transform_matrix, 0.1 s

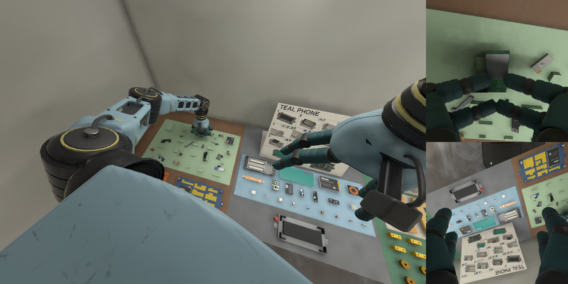R 280 -54 488, 0 0 -100, 0 100 0, 112, tips 19 -66 131, 19 66 131, -19 66 131, -19 -66 131. L 470 396 20, -15 -8 -98, 46 -89 0, 12, tips 19 14 109, 19 -14 109, -19 -7 109, -19 5 109. Base. Camera 110 43 718, 43 32 -84, 60 -80 0
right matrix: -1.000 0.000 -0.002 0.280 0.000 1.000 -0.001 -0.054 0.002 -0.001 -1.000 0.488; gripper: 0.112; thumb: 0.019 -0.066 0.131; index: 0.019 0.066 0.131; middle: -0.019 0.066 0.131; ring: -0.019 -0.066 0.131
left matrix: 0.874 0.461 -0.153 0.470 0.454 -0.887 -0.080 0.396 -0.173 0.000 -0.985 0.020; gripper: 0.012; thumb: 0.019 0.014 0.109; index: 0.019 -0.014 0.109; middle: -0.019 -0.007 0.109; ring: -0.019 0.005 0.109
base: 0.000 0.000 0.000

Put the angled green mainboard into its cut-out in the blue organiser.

right matrix: -1.000 0.000 -0.001 0.280 0.000 1.000 0.000 -0.055 0.001 0.000 -1.000 0.488
left matrix: 0.907 0.390 -0.160 0.454 0.384 -0.921 -0.069 0.386 -0.174 0.001 -0.985 0.025; gripper: 0.000; thumb: 0.019 0.012 0.108; index: 0.019 -0.011 0.107; middle: -0.019 -0.005 0.107; ring: -0.019 0.003 0.107
